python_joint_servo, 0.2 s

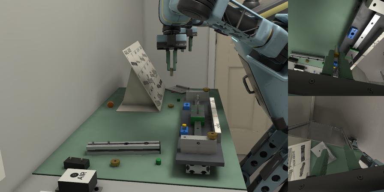R joints 125 79 -78 124 -76 107 110, 370 -379 1065, 0 0 -100, -89 -45 0, 36. L joints 146 32 -106 115 -69 101 -8, 409 186 1069, -3 34 -94, -100 -9 0, 11. Torso joints 421. Base. Camera 327 1233 1268, 17 -94 -28, -98 -17 -3
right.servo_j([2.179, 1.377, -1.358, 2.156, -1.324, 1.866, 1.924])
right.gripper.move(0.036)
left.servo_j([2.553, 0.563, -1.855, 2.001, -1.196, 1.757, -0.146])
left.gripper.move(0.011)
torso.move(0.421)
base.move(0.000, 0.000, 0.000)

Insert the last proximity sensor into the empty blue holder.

right.servo_j([2.183, 1.376, -1.354, 2.155, -1.320, 1.871, 1.927])
left.servo_j([2.511, 0.582, -1.927, 2.104, -1.149, 1.656, 0.234])
left.gripper.move(0.000)
torso.move(0.420)
